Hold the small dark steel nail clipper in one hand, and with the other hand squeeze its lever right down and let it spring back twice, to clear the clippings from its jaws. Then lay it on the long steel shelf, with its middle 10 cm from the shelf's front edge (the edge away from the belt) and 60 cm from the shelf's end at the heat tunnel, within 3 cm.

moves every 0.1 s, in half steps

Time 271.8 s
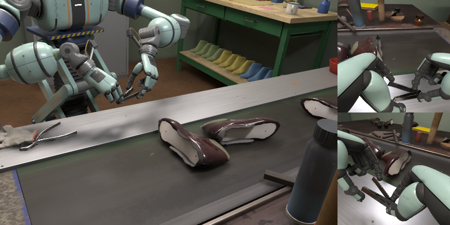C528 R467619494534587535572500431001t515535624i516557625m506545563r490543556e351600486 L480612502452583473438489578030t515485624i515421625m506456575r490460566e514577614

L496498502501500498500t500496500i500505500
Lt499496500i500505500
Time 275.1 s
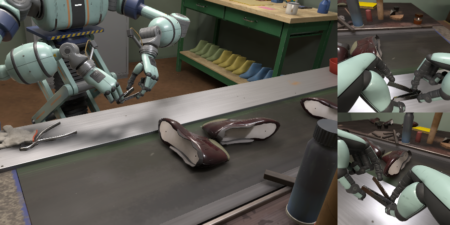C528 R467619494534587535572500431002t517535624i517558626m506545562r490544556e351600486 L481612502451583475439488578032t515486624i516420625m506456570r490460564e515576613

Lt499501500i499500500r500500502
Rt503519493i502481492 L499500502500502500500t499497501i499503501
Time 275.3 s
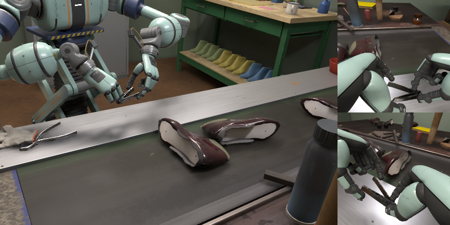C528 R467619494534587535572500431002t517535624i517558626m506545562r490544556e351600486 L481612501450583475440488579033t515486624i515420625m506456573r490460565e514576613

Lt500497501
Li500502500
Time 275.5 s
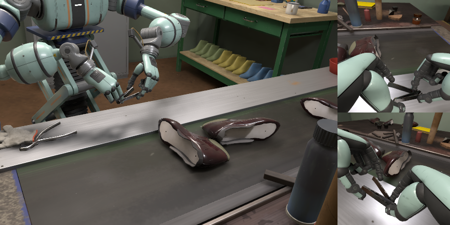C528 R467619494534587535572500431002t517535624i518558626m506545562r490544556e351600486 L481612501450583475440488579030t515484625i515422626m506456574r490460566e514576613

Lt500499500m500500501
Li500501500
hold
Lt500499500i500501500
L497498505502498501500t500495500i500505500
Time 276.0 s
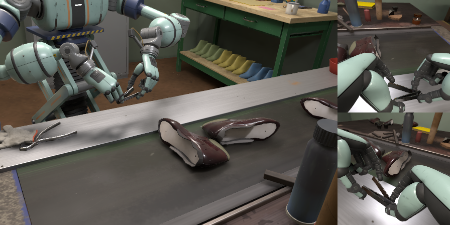C528 R467619494534587535572500431002t517535624i518558626m506545562r490544556e351600486 L481612501450583475440487579028t515483625i515423625m506456574r490460566e514576613

L496498507
Lt500495500i500505500
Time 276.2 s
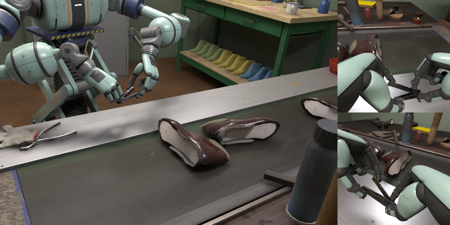C528 R467619494534587535572500431002t517535624i518558626m506545562r490544556e351600486 L480612502450583476440487579023t515479625i515426625m506456574r490460566e515576613

Lt500496500i500505500
Lt500496500i500505500
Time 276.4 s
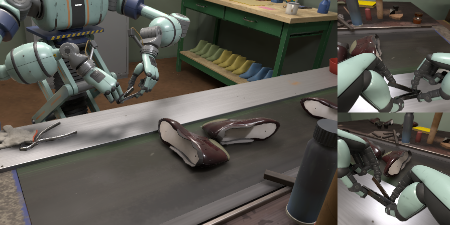C528 R467619495534587535572500431002t517535624i518558626m506545562r490544556e351600486 L480612502450583476440487579020t515477625i515429626m506456574r490460566e515576613

L496498502501500498500t500495500i500505500
Ri502480491 Lt500499500i500501500
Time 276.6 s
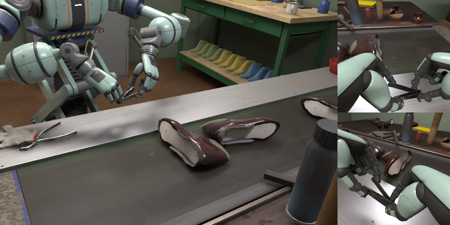C528 R467619494534587535572500431002t517535624i518558626m506545562r490544556e351600486 L480612502450583476439487578017t515476625i515430626m506456574r490460566e515576613

L495498504498498499500t501489497i501511497m500500499r500500499
Rt503521492i502479491 L496498507498496499500t502478493i503522493m500500497r500500497
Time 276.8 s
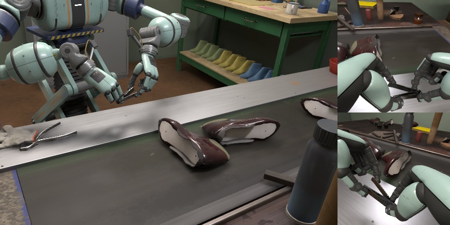C528 R467619494534587535572500431001t517535624i517557625m506545562r490544556e351600486 L480612502451583475439487578012t516472624i516434625m506456574r490460565e515576613

L494498508498494499500t503471489i504530488
Rt502522492i501478490 L494498506498492496500t502476491i503523491m500500497r500500497
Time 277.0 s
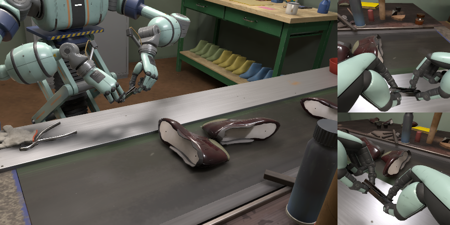C528 R467619494534587535572500430001t522535624i526556626m506545562r490544556e351600486 L480612503452584473437488576001t516466622i516444622m506456572r490460563e515576614

Rt498524490i496474487 L494498506498492496500t502477491i503517493m500500497r500500497
Rt498527489i497472485 L493498507498492496500m500500497
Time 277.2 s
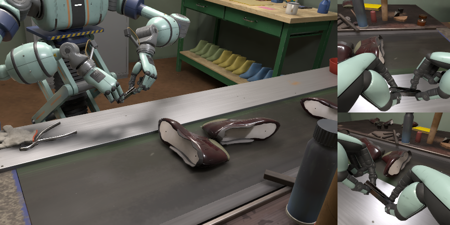C528 R467619495534587535572500431000t517536624i517557625m506545562r490544556e352600486 L479612503454584471434490575000t516464622i516442623m506456570r490460561e515577614

Rt503528487i503471485 L494496508498492496500t503477491i504520491m500500497r500500497
Rt505529487 L493496510498490496500i504523490m500500497r500499497
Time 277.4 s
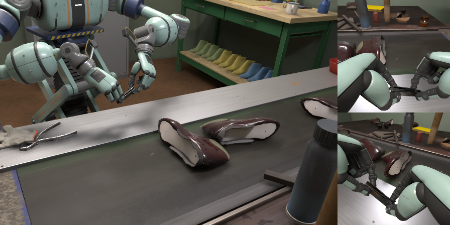C528 R467619495534587535572500431000t516536624i517556625m506545562r490544556e352600486 L479612504456584469432491573000t516463622i516442623m506456568r490460559e515577614

L493496510498490496500t503477491m500500497
hold
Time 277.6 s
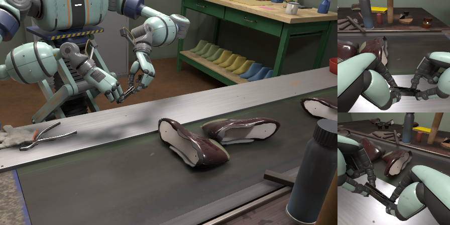C528 R467619495534587536572500431000t516535624i517556625m506545562r490544556e352600486 L478611504458585467429493570000t516463622i516442624m506456566r490459558e515578614

L498498506498498499500i505524489m500500497r500499498
hold
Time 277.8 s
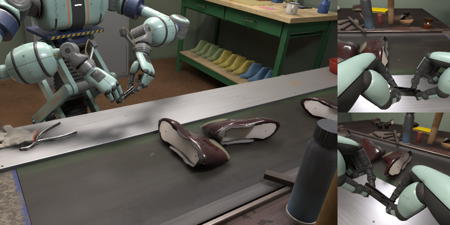C528 R467619495534587536572500431000t516535624i517556625m506545562r490544556e352600486 L478612504459584466429494570000t516463623i516442624m506456565r490458557e515578614

hold
L499496502502500501500t502482493i504519492m500499499r500499500
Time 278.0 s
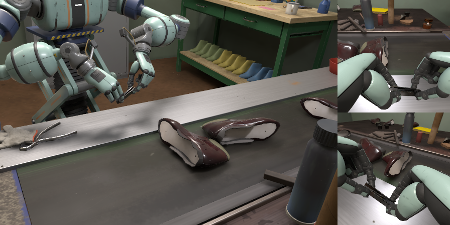C528 R467619495534587536572500431000t516535624i517556625m506545562r490544556e352600486 L478612504459584466429493570000t516463623i516442624m506456564r490458556e515578614

L500496500502502501500t501494498i501507498m500500501r500500501
L503498499502506501500t500501500i499500500
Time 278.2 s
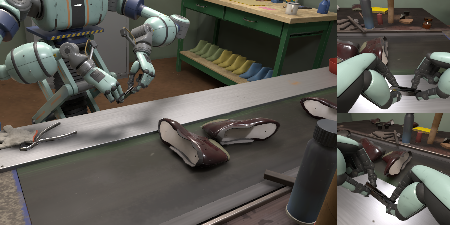C528 R467619495534587535572500431000t516535624i517556625m506545562r490544556e351600486 L479612504458585467430493571000t516464623i518441625m506456564r490458557e514578614

L504498498501508503500i497499500
L505498496502508504500
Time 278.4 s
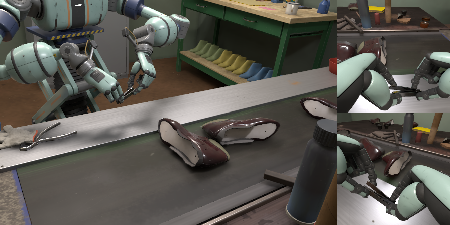C528 R467619495534587535572500431000t516535624i517556625m506545562r490544556e351600486 L479612504456584469432491573006t516468624i515437625m506456565r490458557e515578614

L503498495503508502500t500498499i500502499
L502498497503508502500t500499499i500501499
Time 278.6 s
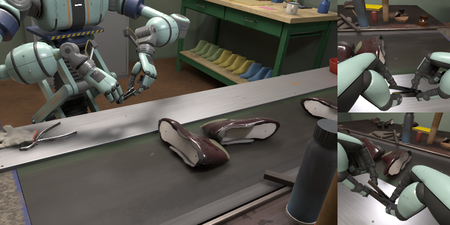C528 R467619495534587535572500431001t516535624i517557625m506545562r490544556e351600486 L479612503454584471434490575007t515469624i515436625m506456565r490458557e515577614

L502498497502506504500t500506499i500496499m500500502r500501502
L505498496502506504500t500511500i500490499r500501505
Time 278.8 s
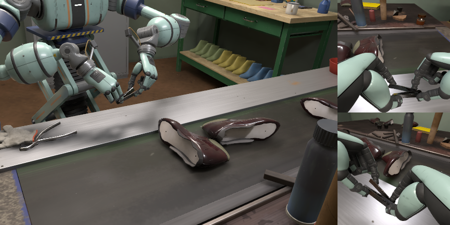C528 R467619495534587535572500431001t516535624i517557625m506545562r490544556e351600486 L480612502452584473436488576013t515473623i515433625m506456566r490459558e515577613

L504498498501508503500t500516500i500485499m500500507r500502506
L502498497502508501500t500516500i500483499r500501506
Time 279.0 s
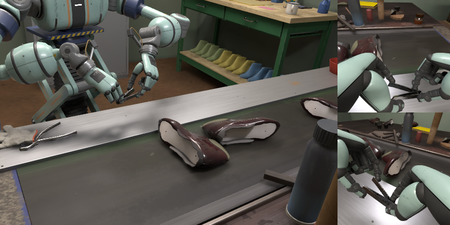C528 R467619494534587535572500431001t516535624i516557625m506545562r490544556e351600486 L481612502451583475439487578027t515482624i515423624m506457569r490460562e515577613

L501500498502506501500t500508501i500491501m500500506e496494488
Lt500501501i500500501r500500503
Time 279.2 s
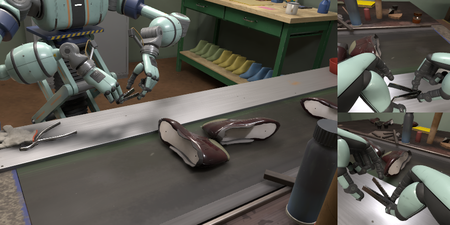C528 R467619494534587535572500431001t517535624i516557625m506545562r490544556e351600486 L481612501450583477441486579036t515488624i515416625m506456573r490460565e514576613

Lm500500502
hold
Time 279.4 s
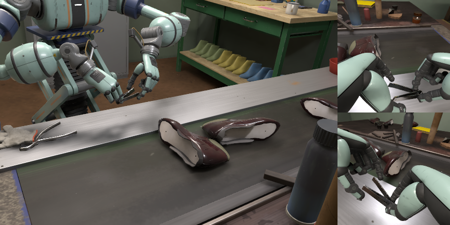C528 R467619494534587535572500431001t517535624i516557625m506545562r490544556e351600486 L481612502450583476441486579033t515486625i515420625m506456574r490460566e515575613

hold
L497498501
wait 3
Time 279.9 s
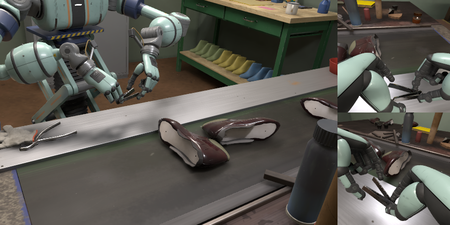C528 R467619494534587535572500431001t517535624i516557625m506545562r490544556e351600486 L481612501450583476440486579032t515486625i515420625m506456574r490460566e515575613

L509482511501500498500t500505500i500496500
L523464520503498495500
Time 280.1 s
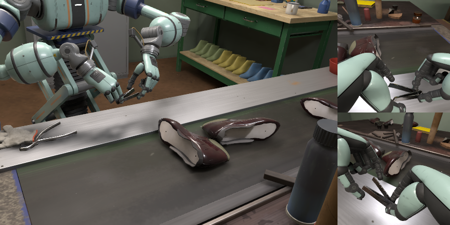C528 R467619494534587535572500431001t517535624i516557625m506545562r490544556e351600486 L482611502450583477440486579033t515486625i515420625m506456574r490460566e515574613

L539452535506498492500i500496500
R501498503499500502500 L548452551507498490500
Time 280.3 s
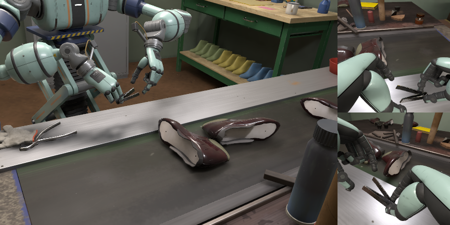C528 R467619494534587535572500431001t517535624i516557625m506545562r490544556e351600486 L486606505453585478439487578038t515490625i515416625m506456574r490460566e517571616

R514500512494500506500 L555456565505496489500
R530502520489500509500 L560464573506496487500
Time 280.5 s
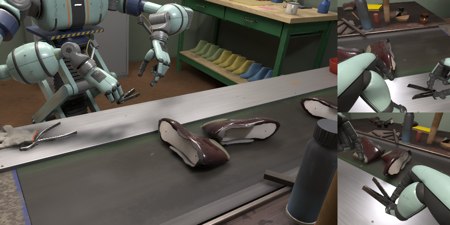C528 R468620495532588534572500431001t517535624i516557625m506545562r490544556e354600486 L492601512457588479438488577039t515490625i515416625m506456574r490460566e519568622

R546508528483500515500 L562472580508498488500e517474562
R554514534480502520500 L560478583508498488500
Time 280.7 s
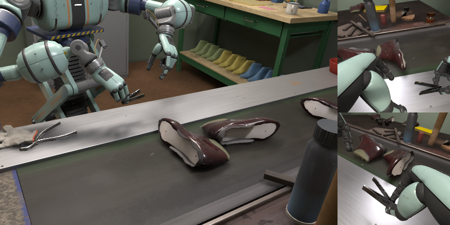C528 R473621498527592528572500431001t517535624i516557625m506545562r490544556e362601486 L499598521461590481436489576039t515490625i515416625m506456574r490460566e521565630

R561524538477502523500 L559482585508498488500
R561532538476500522500 L556488585508498488500
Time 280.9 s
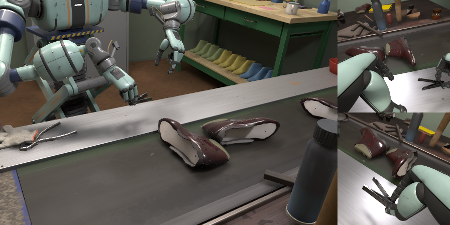C528 R479624501519596521572501430001t517535624i516557625m506545562r490544556e374601488 L506596530465592483435490575039t515491625i515416625m506456574r490460566e523562639

R549538530477500521500 L551492579508498488500
R535542523480500520500 L545494570507498490500
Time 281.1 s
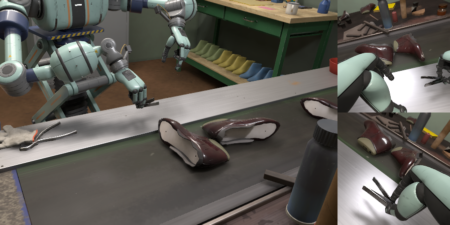C528 R485628504511599512572500430001t517535624i516557625m506545562r490544556e384601491 L512596539470594485434491574039t515491625i515416625m506456574r490460566e523562647

R519540515485500516500 L533496555504498493500
R507532507489500509500 L522498539503498495500e498498521
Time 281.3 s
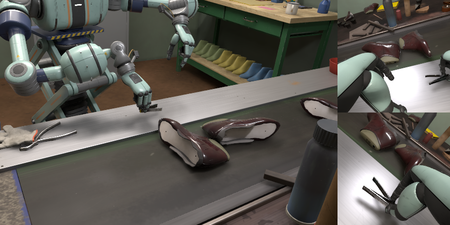C528 R487633506504600506572501431001t517535624i516557625m506545562r490544556e389602493 L517596545472595486433491574039t515491625i515416625m506456574r490460566e522561653

R501520503 L510498521e500496500
R499512502497500501500e509500504
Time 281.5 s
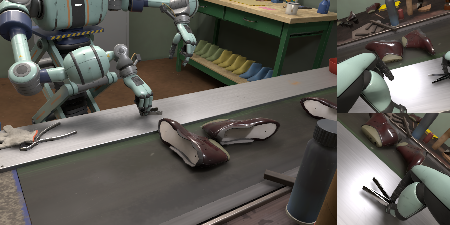C528 R487635506503600503572500431001t517535624i516557625m506545562r490544556e390602494 L518595548474596487433492573039t515491625i515416625m506456574r490460566e522560656

R499508502
R500500500
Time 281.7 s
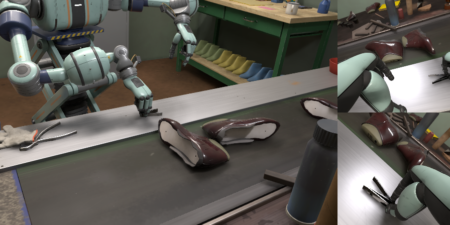C528 R488636506503600503572500430001t517535624i516557625m506545562r490544556e390602494 L518595548474596487433492573039t515491625i515416625m506456574r490460566e522559656

hold
hold
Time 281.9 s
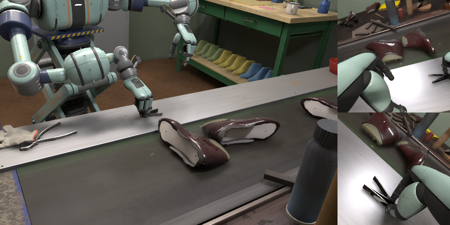C528 R488637506503600503572500430001t517535624i516557625m506545562r490544556e390602494 L518596548474596487433491573039t515491625i515416625m506456574r490460566e522559656

hold
R498500503t502516494i502485494
